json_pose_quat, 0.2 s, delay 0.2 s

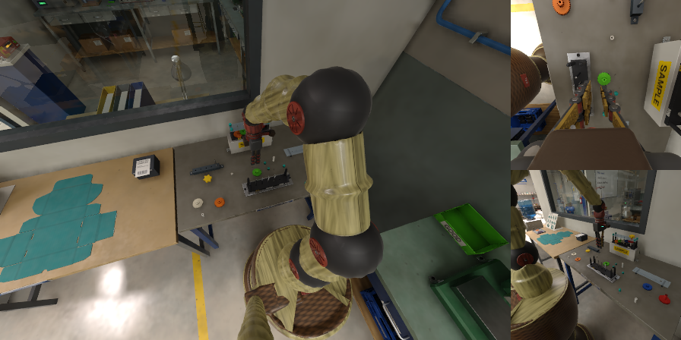R 532 18 193, 0 -1 -100, 100 -4 0, 20. Base. Camera 43 170 891, 51 -17 -84, -31 -95 0
{"arm": {"position": [0.532, 0.018, 0.193], "rotation": [0.001, 0.720, 0.694, -0.004], "gripper": 0.020}, "base": [0.000, 0.000, 0.000]}

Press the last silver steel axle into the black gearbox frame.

{"arm": {"position": [0.587, 0.098, 0.200], "rotation": [-0.002, 0.720, 0.694, -0.001]}}
